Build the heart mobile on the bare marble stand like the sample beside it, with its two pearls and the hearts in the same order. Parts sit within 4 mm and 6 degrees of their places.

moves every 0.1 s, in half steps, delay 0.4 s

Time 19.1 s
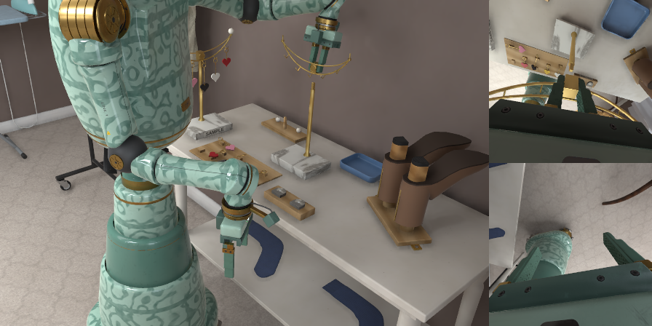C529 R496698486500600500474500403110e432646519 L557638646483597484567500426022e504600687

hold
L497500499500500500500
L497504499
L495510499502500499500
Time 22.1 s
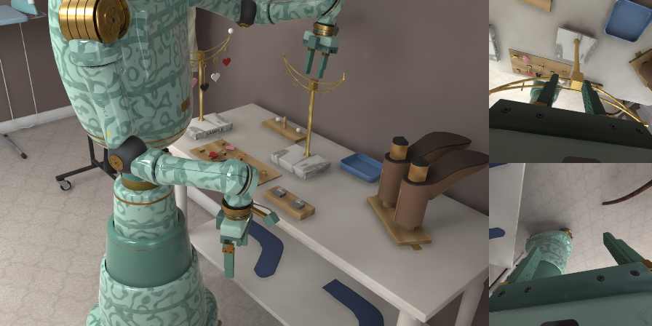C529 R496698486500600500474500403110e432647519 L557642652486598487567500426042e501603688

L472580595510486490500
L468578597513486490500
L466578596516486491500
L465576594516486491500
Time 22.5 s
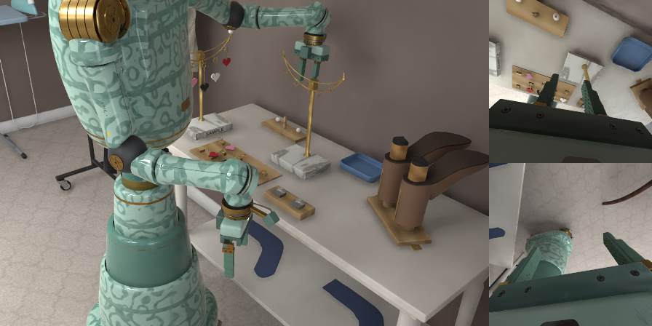C529 R496698486500600500474500403110e432646519 L554659675495600493575499434042e486609696

L462578598517486490500
L464578597517486490500
L465578592519488489500
L472576579517488490500
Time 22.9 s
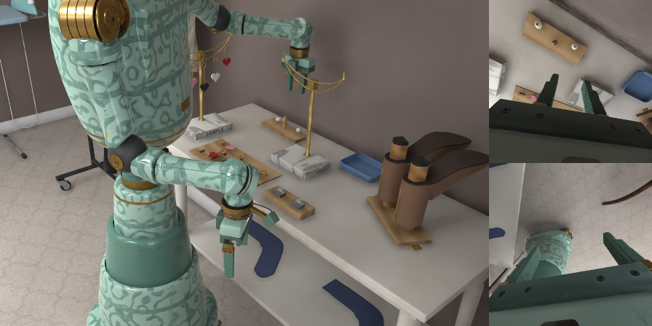C529 R496698486500600500474500403110e432646519 L548674693501600501581500441042e477611699

L477570564516490491500
L486562543512492493500
L491550524509494495500
L496530509
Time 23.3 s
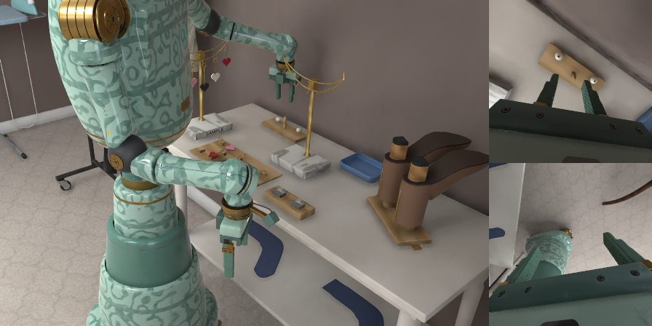C529 R496698486500600500474500403110e432646519 L540692715508599515587501450042e467615700

hold
hold
hold
hold
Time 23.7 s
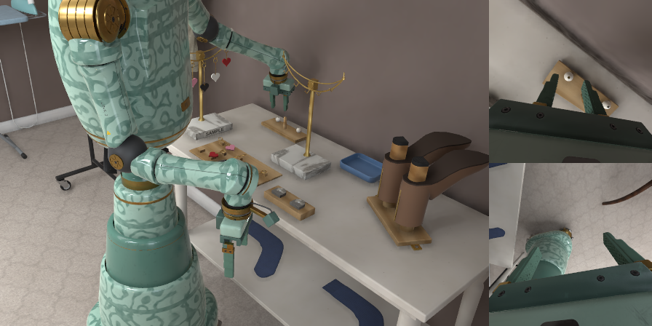C529 R496698486500600500474500403110e432646519 L538702721510597521589500454042e467619697

hold
L501512497
L501526497501498497500
L501536497
L500536500
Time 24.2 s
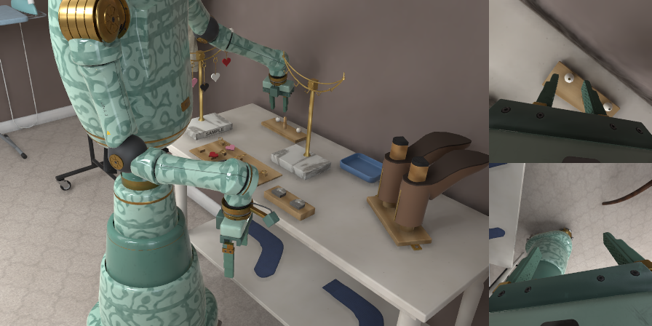C529 R496698486500600500474500403110e432646519 L538703721511597521589500454042e467619697

L500534500
L500530500
L499524498
L499516498
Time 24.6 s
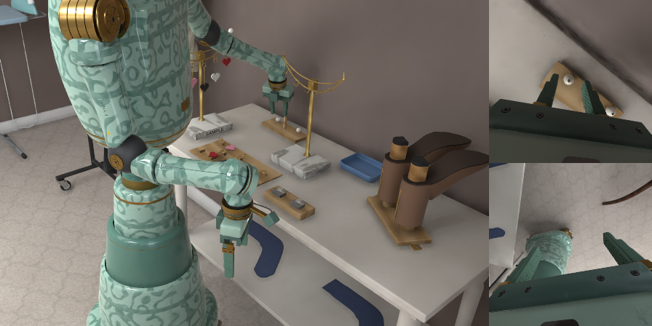C529 R496698486500600500474500403110e432646519 L538708721511597521589499455042e469621694

hold
L500502500
hold
hold
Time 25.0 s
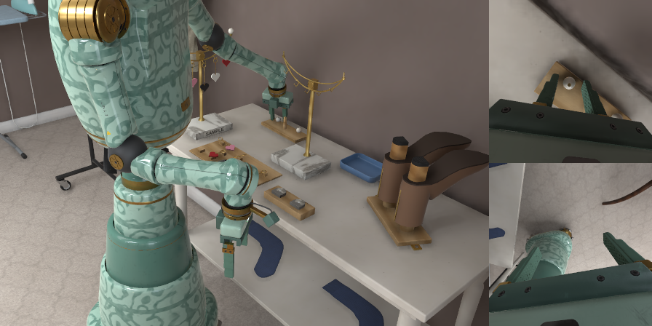C529 R496698486500600500474500403110e432646519 L538715721511597522589500455042e473624690

L498502501500500500460
L498502501500500500460
L498502501500500500461
hold
hold
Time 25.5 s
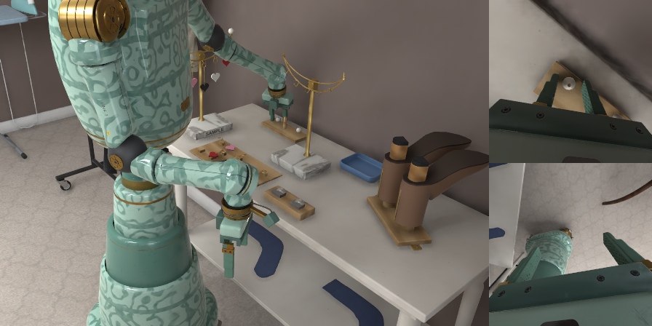C529 R496698486500600500474500403110e432646519 L538715721512597522589499455042e473624690

hold
L500494500
L500482500
L500454500500504500500e475488524
L500430496500508500500
L501408490499514503500
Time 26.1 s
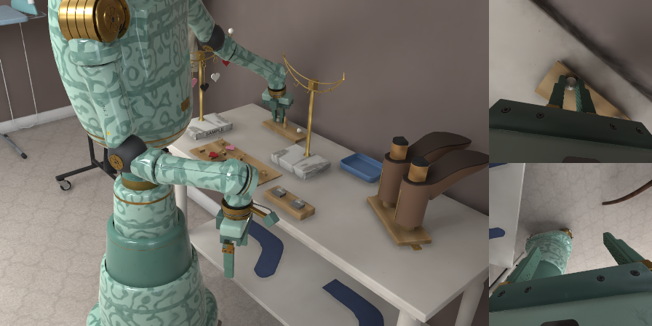C529 R496698486500600500474500403110e432646519 L538715721512597522589499455019e473624690

L502400480498520504500
L503396473498528504500
L503394466498532504500
L505396460499534505500e490440538
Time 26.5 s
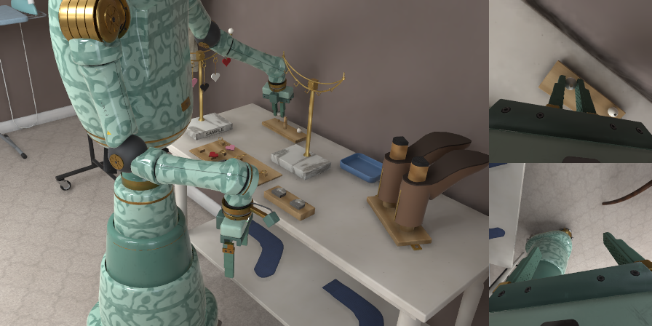C529 R496698486500600500474500403110e432646519 L538706721513597522588499452019e467622694

L507396457499534505500e497444532
L511396455498534504500e502444527
L511396455498536504500e504446523
L511396452497536502500e508452518
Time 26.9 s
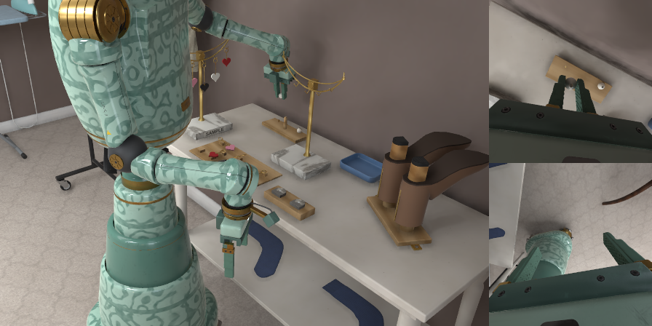C529 R496698486500600500474500403110e432646519 L539682714515597518575501434019e461606707

L510396450497534502500e511456515
L509396448497534502500e513460511
L506396446498534501500e516466507
L500400440497534499500
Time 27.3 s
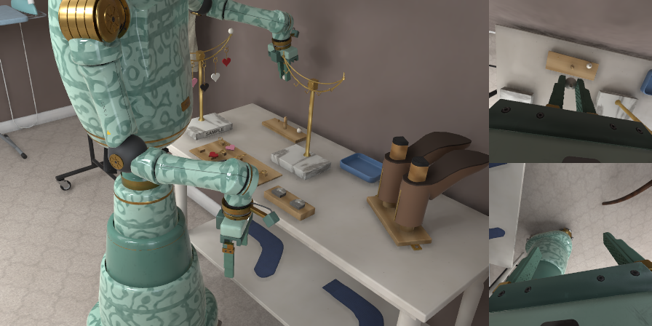C529 R496698486500600500474500403110e432646519 L541661704516598514556502417019e461596712

L494402434497534499500
L481412428497534499500
L471422422499532498500
L463446424498530497500
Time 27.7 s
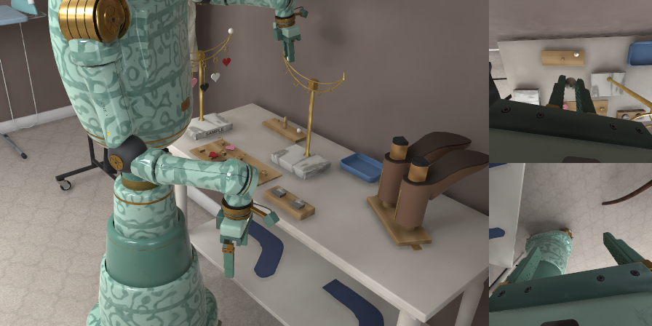C529 R496698486500600500474500403110e432646519 L542639693519598508535501406019e464589714

L460470431498528497500
L468500449499524498500
L480520470499518498500
L490520487497510499500
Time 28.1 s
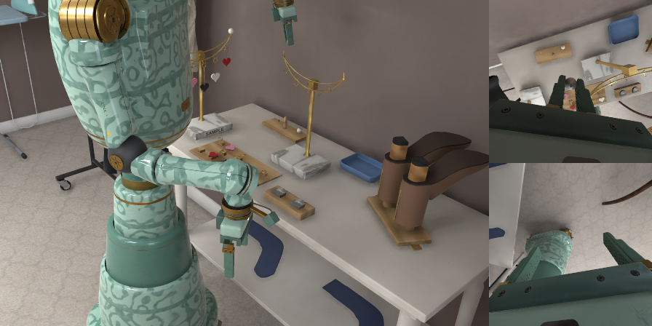C529 R496698486500600500474500403110e432646519 L539624680521598504515501401019e465585714

hold
hold
hold
L505502497
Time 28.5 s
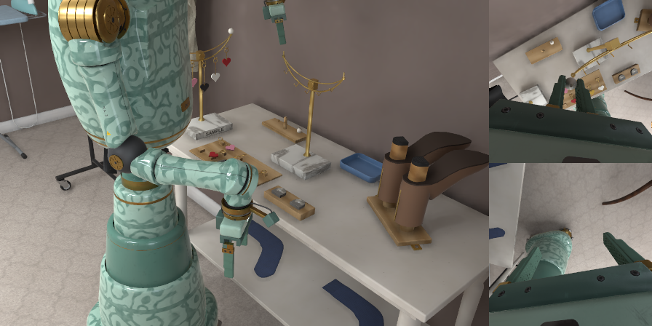C529 R496698486500600500474500403110e432646519 L532622669523597500497501400019e465586714

L510506497
L510508497
L507508496
L503508498
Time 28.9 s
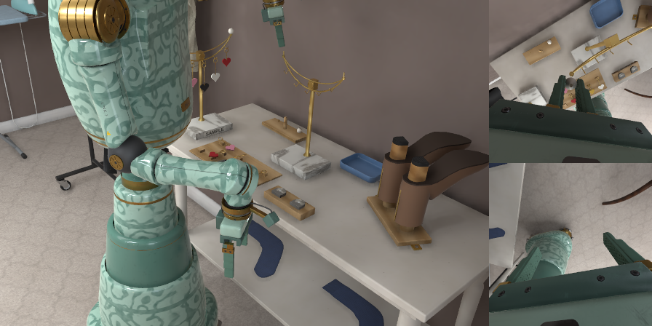C529 R496698486500600500474500403110e432646519 L532624669524597499496500400019e464588714

L502510499
L500514500
L500514500
L498514501
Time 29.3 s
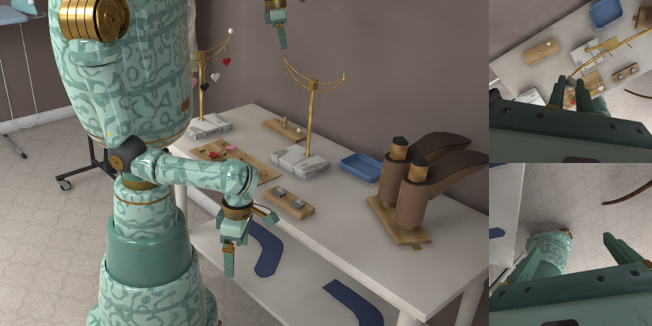C529 R496698486500600500474500403110e432646519 L534626668523597499496500400019e466586714

L500514500
L500514500
L500510500
hold
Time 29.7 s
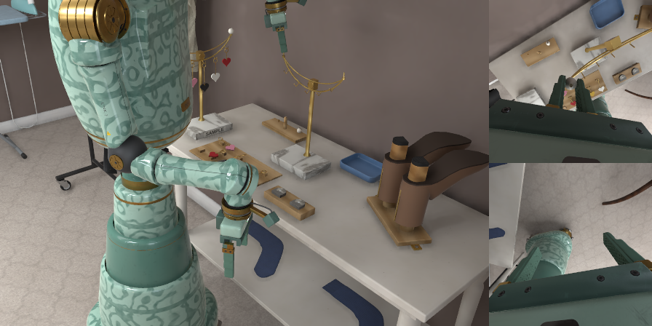C529 R496698486500600500474500403110e432646519 L534629668523597499496500400019e465587714

hold
L500500500
hold
L498500501500500500521
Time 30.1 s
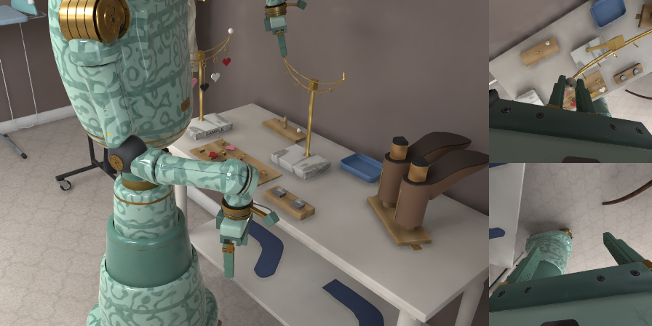C529 R496698486500600500474500403110e432646519 L534631668523597498496499400019e465588714

hold
hold
hold
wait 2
L497476499
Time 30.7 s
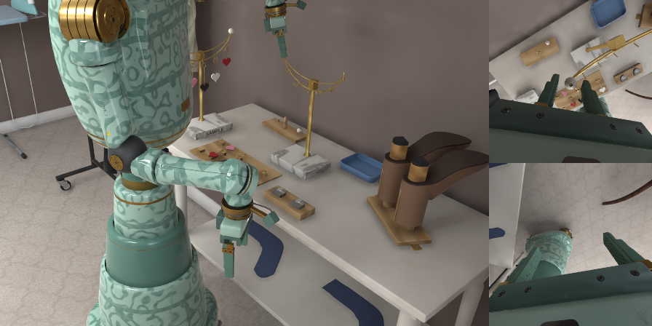C529 R496698486500600500474500403110e432646519 L534631668524597498496499400040e464588714

L499454503
L513448515499494498500
L532458532498486497500
L551500552496484493500
L559546563495484491500
L552582567496484493500
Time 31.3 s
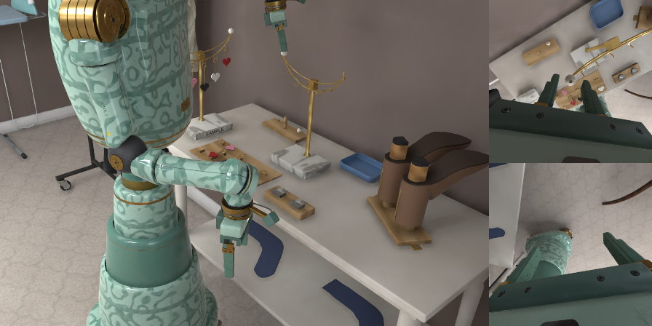C529 R496698486500600500474500403110e432646519 L535624669524597499497499400040e465586714

L541596562497486495500
L527606554500488496500
L520614546501488497500
L516616539501488497500
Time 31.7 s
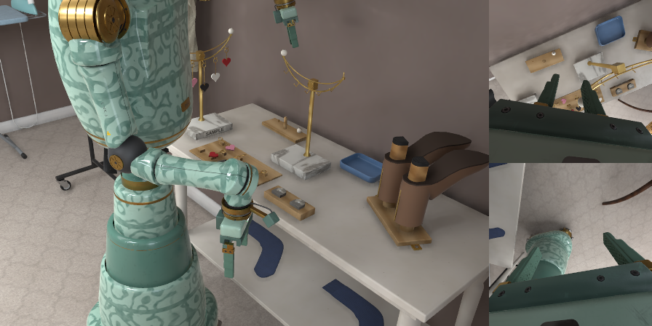C529 R496698486500600500474500403110e432646519 L546630681528596498509496401040e465589713

L514618531502488499500
L511622524504486500500
L513620518504486500500e513572458
L513622511504486500500e517580446
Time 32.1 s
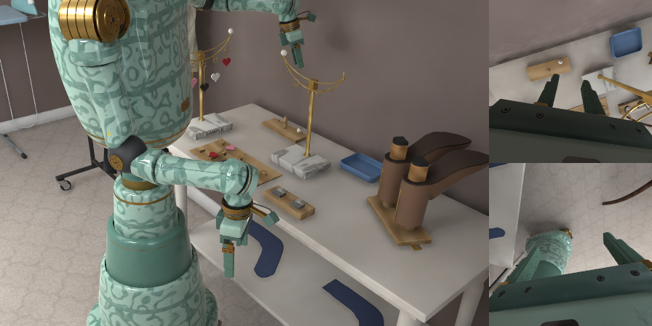C529 R496698486500600500474500403110e432646519 L551653692530595500518495402040e465598710

L515620505505486501500e522574441
L513610502505486501500e525562444
L509594499504488500500e524550449
L505574497504490500500e517538458
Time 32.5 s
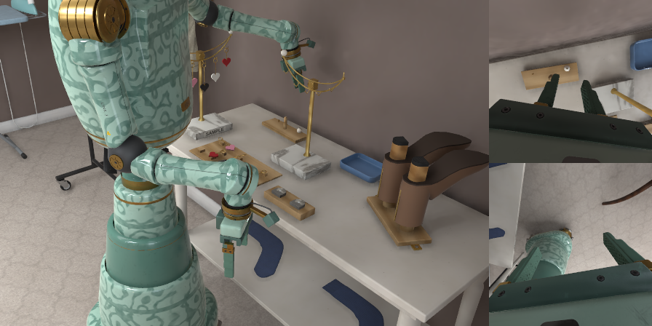C529 R496698486500600500474500403110e432646519 L554675696529596505527497404040e467607705

L502554496503492498500
L501532497502496499500
hold
hold
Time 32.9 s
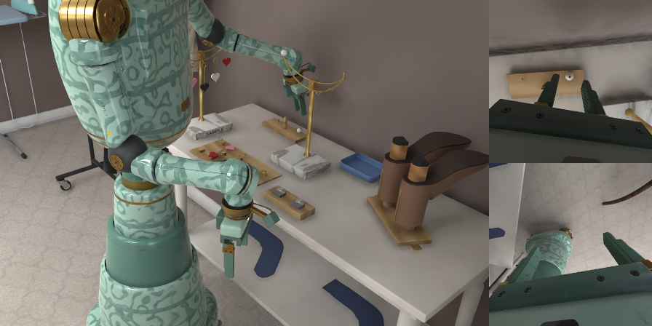C529 R496698486500600500474500403110e432646519 L557698697527596511537500407040e473622692

hold
L499512498
L499526498500498500500
L499534498
L499536498
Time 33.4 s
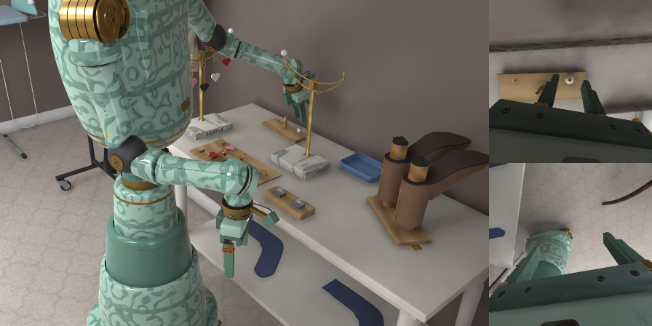C529 R496698486500600500474500403110e432646519 L557702697527596512539500408040e474624689

L499534498
L498530497
L500522500
L500518500
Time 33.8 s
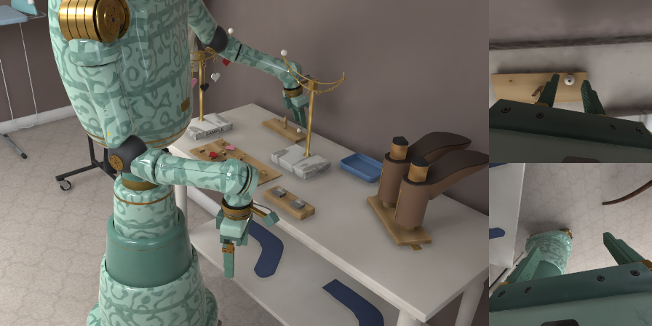C529 R496698486500600500474500403110e432646519 L557708697527596512539500408040e476626686

hold
L500502500
hold
hold
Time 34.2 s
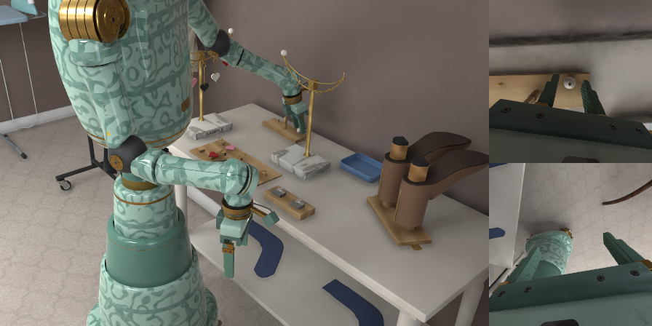C529 R496698486500600500474500403110e432646519 L557714697527596512539500408040e478628683

L500500500500500500460
hold
L497498499
hold
hold
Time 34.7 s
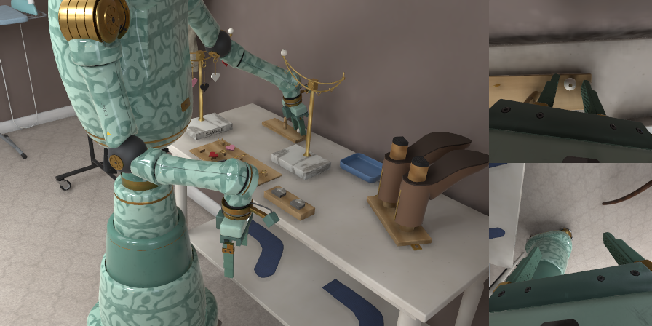C529 R496698486500600500474500403110e432646519 L557714697527596512539500408040e479628683

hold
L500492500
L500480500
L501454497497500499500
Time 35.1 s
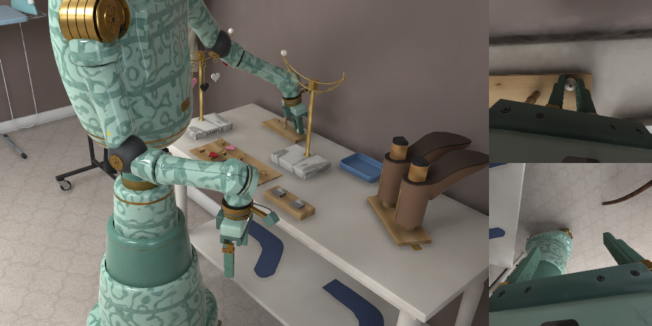C529 R496698486500600500474500403110e432646519 L557714697527596512539500408019e478628683

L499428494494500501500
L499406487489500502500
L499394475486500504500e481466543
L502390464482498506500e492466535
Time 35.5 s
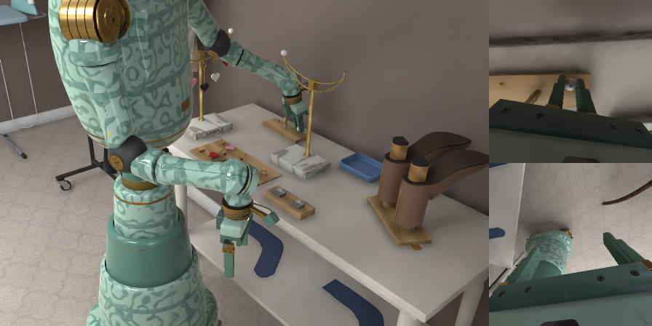C529 R496698486500600500474500403110e432646519 L557710697527596512539500408020e476627686

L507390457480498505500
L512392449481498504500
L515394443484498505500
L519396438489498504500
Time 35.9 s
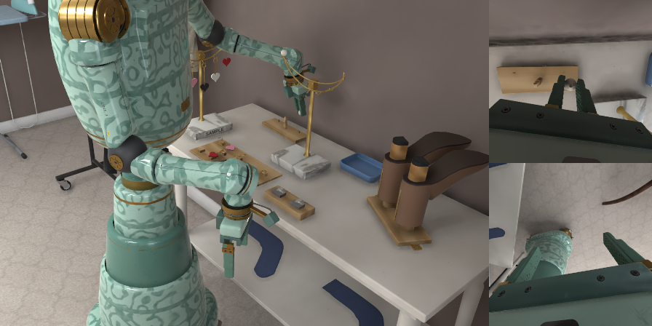C529 R496698486500600500474500403110e432646519 L557689692526597503540492409020e472620695

L522400434492500502500
L524406430494500501500e543478494
L527406427e551482484
L528410424498502501500
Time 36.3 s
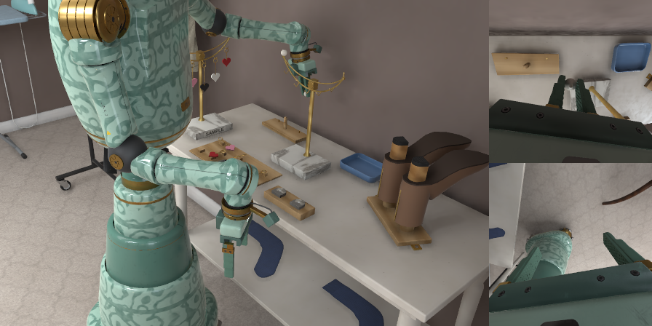C529 R496698486500600500474500403110e432646519 L559669682524597494541484410019e474614699

L527414422502502499500
L525420419503502498500
L522426414506504499500
L520432410508504498500
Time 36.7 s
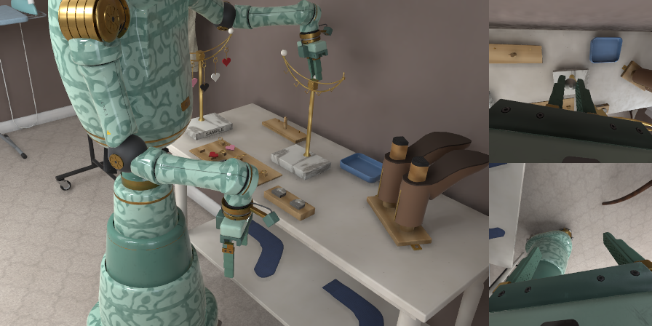C529 R496698486500600500474500403110e432646520 L565648665523597491542482411019e486607697

L519436406510504497500
L516442400514506496500
L514450400516506495500e565478425
L509462404516506495500e556482426
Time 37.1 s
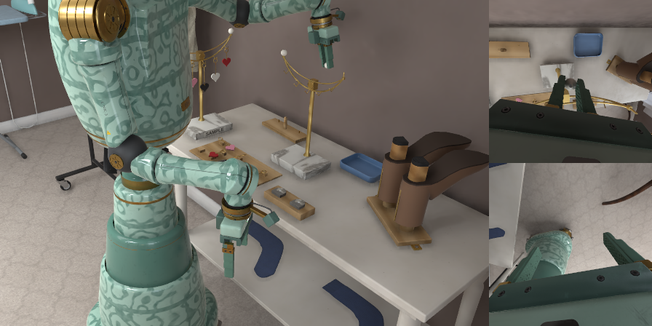C529 R496698486500600500474500403110e432646520 L569634650523597494540485410019e496604691

L505478416513506495500
L503498438511506496500
L501514458508504498500
L499514478
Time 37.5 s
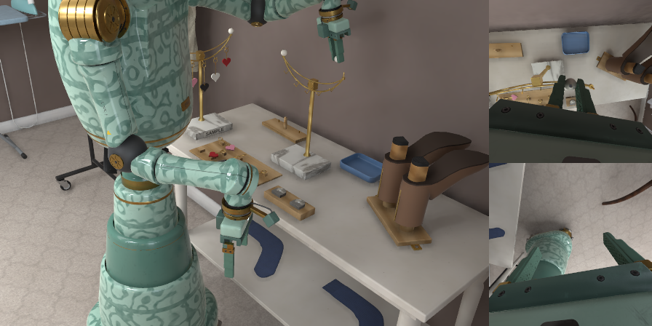C529 R496698486500600500474500403110e432646520 L572622630526597503536493407019e511599678

hold
hold
hold
hold
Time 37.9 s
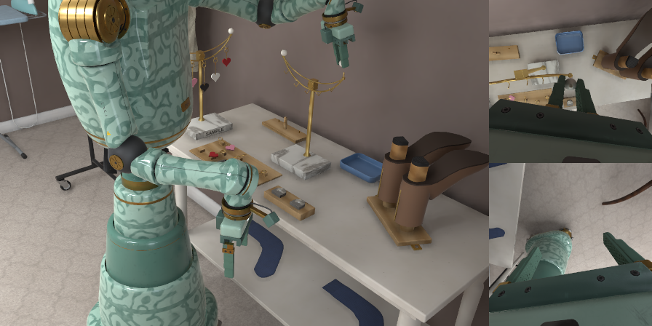C529 R496698486500600500474500403110e432646519 L573623617528595510533500406019e518598666

L505504504
L508508507
L511508507
L508508507
L504508502
